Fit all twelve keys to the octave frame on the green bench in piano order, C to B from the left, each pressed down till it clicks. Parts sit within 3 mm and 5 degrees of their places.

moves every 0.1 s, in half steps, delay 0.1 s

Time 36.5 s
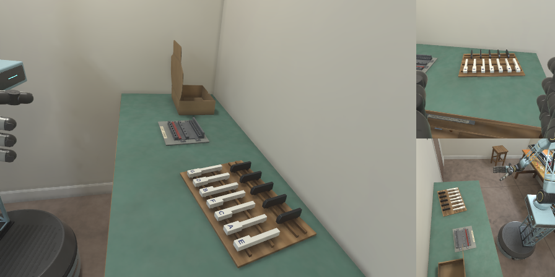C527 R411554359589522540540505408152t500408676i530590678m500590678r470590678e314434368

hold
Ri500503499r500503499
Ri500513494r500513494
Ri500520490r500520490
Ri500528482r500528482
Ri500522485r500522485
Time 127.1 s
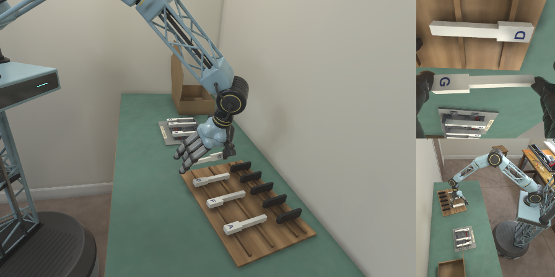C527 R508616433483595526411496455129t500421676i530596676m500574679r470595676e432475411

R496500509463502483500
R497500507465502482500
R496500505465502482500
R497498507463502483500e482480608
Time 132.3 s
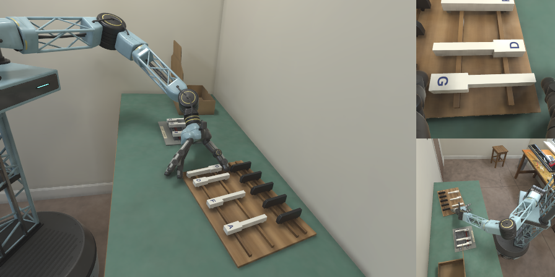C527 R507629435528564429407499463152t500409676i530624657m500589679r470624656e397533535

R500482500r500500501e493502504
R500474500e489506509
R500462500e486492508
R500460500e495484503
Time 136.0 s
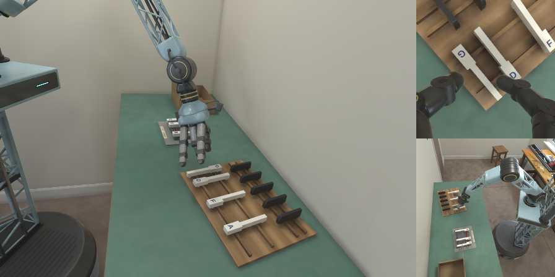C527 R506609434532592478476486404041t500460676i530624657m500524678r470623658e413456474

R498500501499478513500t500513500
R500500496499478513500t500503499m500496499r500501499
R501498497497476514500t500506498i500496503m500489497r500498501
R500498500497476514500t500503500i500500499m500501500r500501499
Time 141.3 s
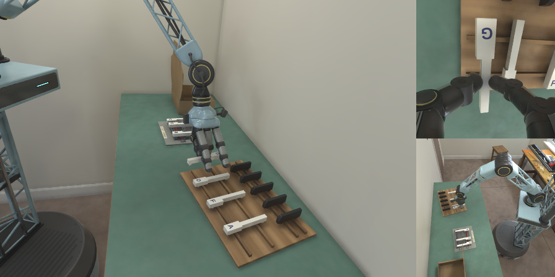C527 R504614435510598483549481415007t500484675i530606672m500514677r470601674e421460458

R495488522500464500500
R492490524500464500500r500498501
R494492528500464500500
R492492533502464499500
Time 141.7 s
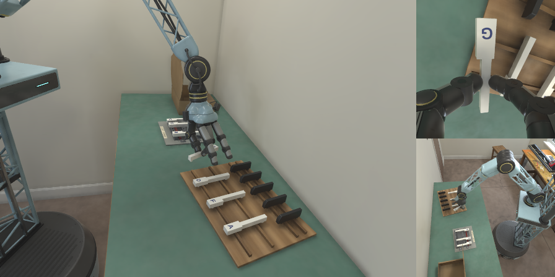C527 R503612440514598486570481431007t500484675i530606672m500514677r470597676e418456455

R491494534502464499500
R488496538500464500500
R489496542500462500500
R489498542500464500500
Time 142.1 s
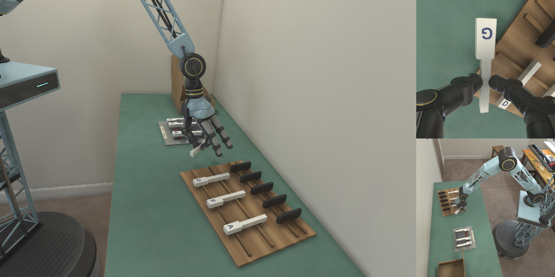C527 R501611448517598491586481453007t500484675i530606672m500514677r470596676e416453452

R489498540502464499500
R491500539503464501500
R492500536501464502500
R492500533500464500500
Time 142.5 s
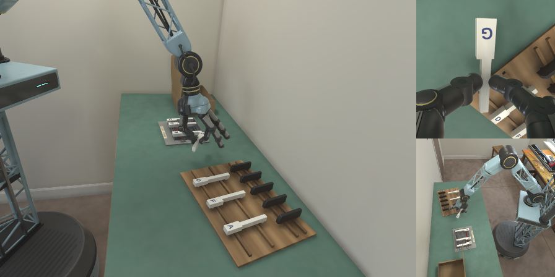C527 R499610457519598496596481479007t500484675i530606672m500514677r470596676e415451449

R491498534502464499500
R491498534502464499500
R491498531500464500500
R492500533500464500500
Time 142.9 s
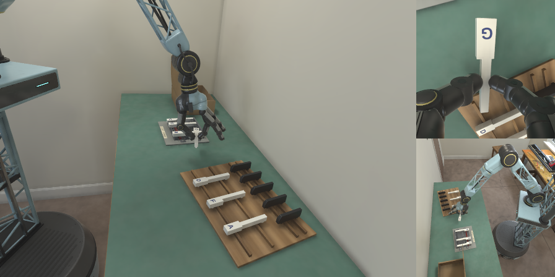C527 R497610465520598502598480506007t500484675i530606672m500514677r470596676e415450445

R492500533503464501500
R492500533503464501500
R492500533500464500500
R492500536500464500500
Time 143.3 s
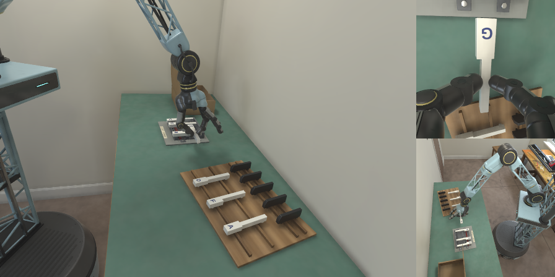C527 R496610472518598507593481532007t500484675i530606672m500514677r470596676e416451440

R492500536500464500500
R493500530503464501500
R492500533503464501500e514514465
R492498533500464500500e514516470
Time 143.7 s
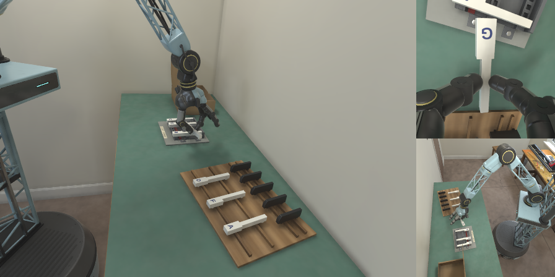C527 R494610480515598512580480556007t500484675i530606672m500514677r470596676e418453436

R492498533500464500500e513516475
R492500533501464502500
R493500535501464502500
R493500535500464500500
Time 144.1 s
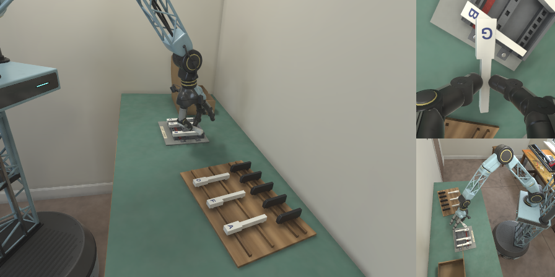C527 R492610488511598516562481576007t500484675i530606672m500514677r470596676e421456431

R492500536502464499500
R490500537501464502500
R491500539501464502500
R492502543500464500500
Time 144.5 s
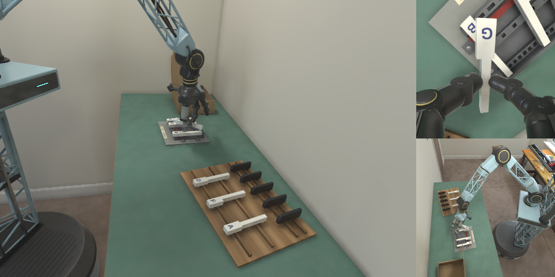C527 R491610496506598518539481590007t500484675i530606672m500514677r470596676e424460428

R492504543500464500500
R492504540501464502500
R493506535501464502500
R491506531502464499500
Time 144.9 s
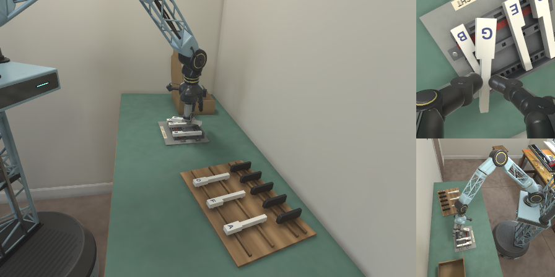C527 R489611505500598519512481597007t500484675i530606672m500514677r470596676e428466427

R493508530502464499500
R495510526500464500500
R496512524500464500500
R494514520500468500500
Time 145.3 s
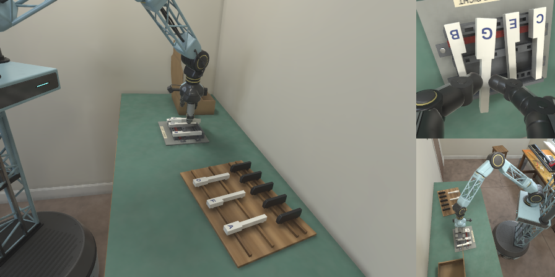C527 R488613511495598519485480597007t500484675i530606672m500514677r470596676e432472427

R496514517500474500500
R497522514500484500500
R499528513
R498520508
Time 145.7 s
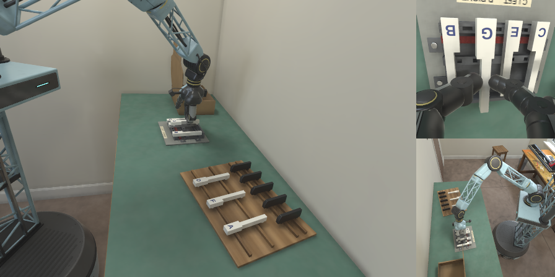C527 R486617515492598518469480593007t500484675i530606672m500514677r470596676e436478428

hold
hold
hold
R499504498
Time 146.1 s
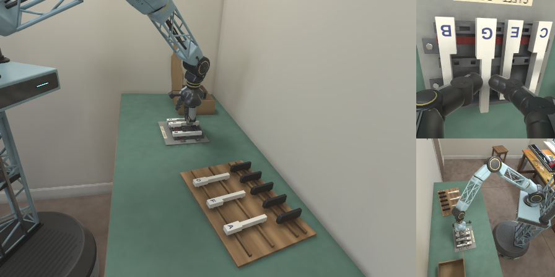C527 R486619515492598518470480593007t500484675i530606672m500514677r470596676e437480430

R496506498
R496512498
R499516498
R503514501
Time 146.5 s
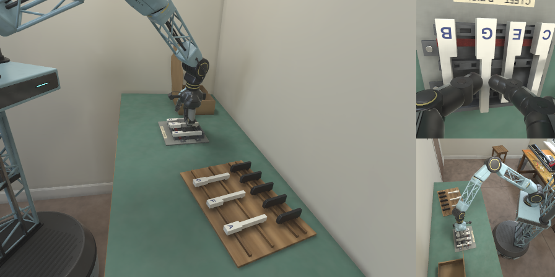C527 R486621515492598518470480593007t500484675i530606672m500514677r470596676e437480430

R504508502
R504506502
R500508500
R498512501
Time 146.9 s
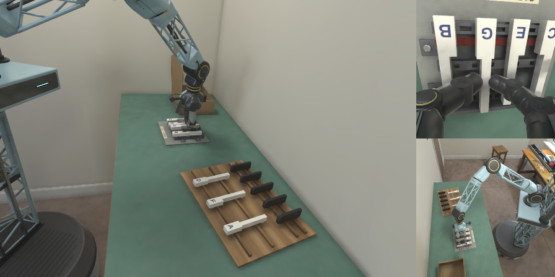C527 R487623515492598518470480593007t500484675i530606672m500514677r470596676e438482430

R498514501
R500516500
R500518500
R498520501498500501500
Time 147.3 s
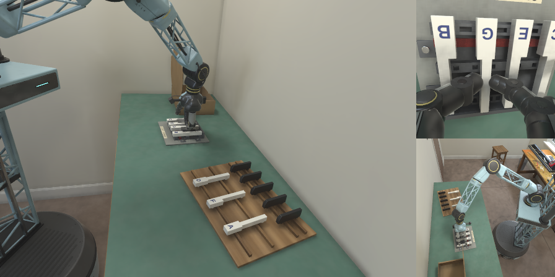C527 R486625515492598518470480593006t500485675i530606672m500514677r470596676e439483431

R498520501
hold
hold
R499508498t500513495m500479491
R499502498t500504498m500492497
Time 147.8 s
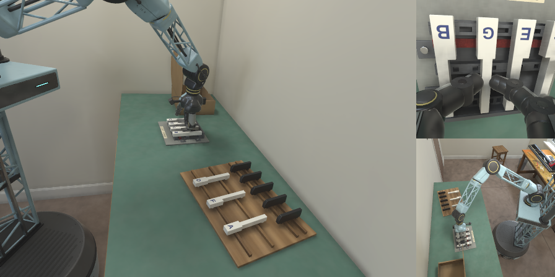C527 R486626515492598518469481593006t500485675i530606672m500515677r470596676e439484432

R499500498t500499500m500499500
R500498500m500501500
R499484498t500499500e498496489
R499466498e493486485
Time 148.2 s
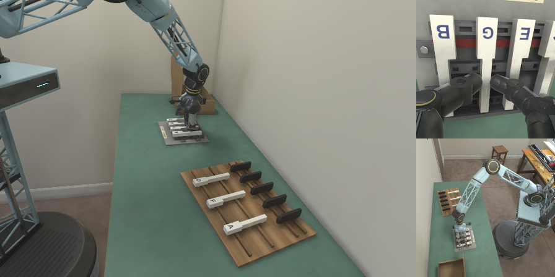C527 R486626515492598518469481593010t500483675i530606672m500516678r470596676e439484431

R499446498t500498500m500502500e485470488
R500438500t500497500i500507495m500503500r500511494
R500446500t500496500i500510493m500503500r500517490
R500460500i500510493m500502500r500520487
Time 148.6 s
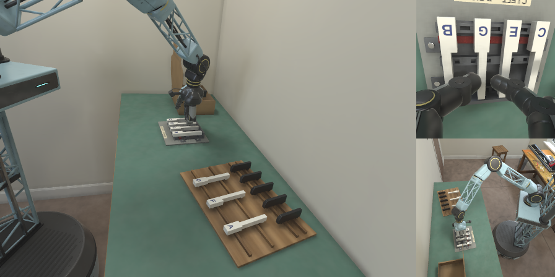C527 R486616515492598517470481593013t500481675i530607671m500517678r470598675e436478429

R500480500t500498501i500510492r500515489
Ri500508494r500513490
Rt500499501
Ri500505496r500506496
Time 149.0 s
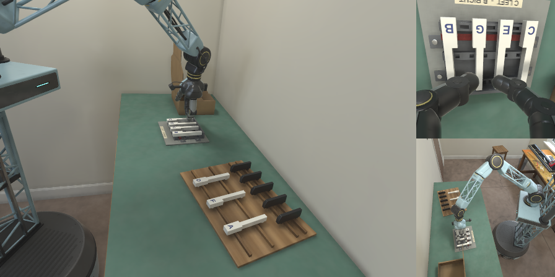C527 R486610515492598517470481593017t500479676i530618663m500519678r470619662e434475428

Rt500499500i500504496m500501500
Rt500490504i500503497m500511504
Rt500469507i500502498m500533507
Rt500443504m500553504r500501499
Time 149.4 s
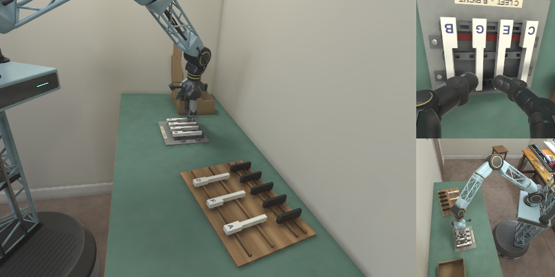C527 R486610515492598517470481593021t500477677i530621660m500521679r470624658e434475428

Rt500442498i500503497m500555497
Rt500453493i500505496m500542493
Rt500475493r500502498
Rt500488495i500504496
